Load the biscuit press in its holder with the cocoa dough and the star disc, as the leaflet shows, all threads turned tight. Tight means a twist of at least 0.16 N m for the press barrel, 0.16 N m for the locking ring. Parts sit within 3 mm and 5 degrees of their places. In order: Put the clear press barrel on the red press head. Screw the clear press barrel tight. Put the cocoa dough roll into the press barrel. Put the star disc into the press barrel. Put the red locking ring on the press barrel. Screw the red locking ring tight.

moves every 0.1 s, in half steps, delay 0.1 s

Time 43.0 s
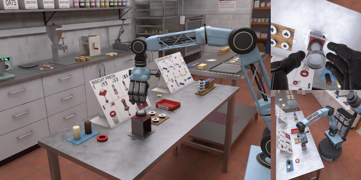C518 R505613569500600500484500401055t500460676i530538678m500538678r470538678e617537541

R500500500502438501500
R500500500502472501500
hold
hold
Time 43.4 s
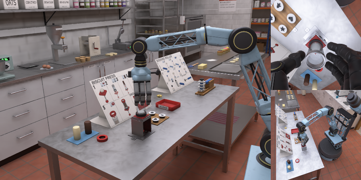C518 R505613569500600500512501401055t500460676i530538678m500538678r470538678e618537542

hold
Rt500504500i500496500m500496500r500496500
R499500502500504500500t500507500i500493500m500493500r500493500
R498500504500510500500t500510500i500490500m500490500r500490500
R498500504500514500500t500512500i500489500m500489500r500489500
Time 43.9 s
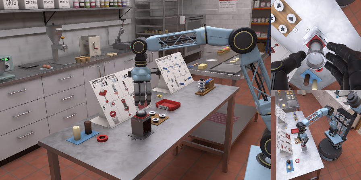C518 R505613570500600500508501400046t500465676i530532678m500533678r470532678e618537542

R501500503500524500500t500501500i500488500m500501500r500488500
R501500503500538500500t500501499i500493500m500498499r500493500
R502502501498558499500t500506498i500501499m500494498r500501499
R502502501498576499500t500511497i500501499m500491498r500501499
